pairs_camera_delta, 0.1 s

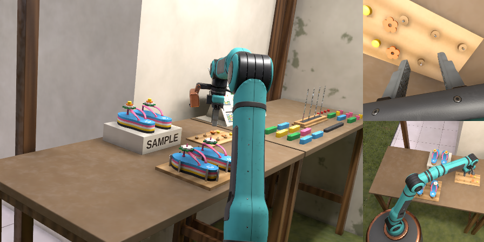R 140 4 1863, -11 96 24, 0 24 -97, 45. Camera 526, 11 -96 -25

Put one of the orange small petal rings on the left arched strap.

position x=+4 y=+4 z=+51 rotation rx=+1.1 ry=-5.5 rz=-1.4
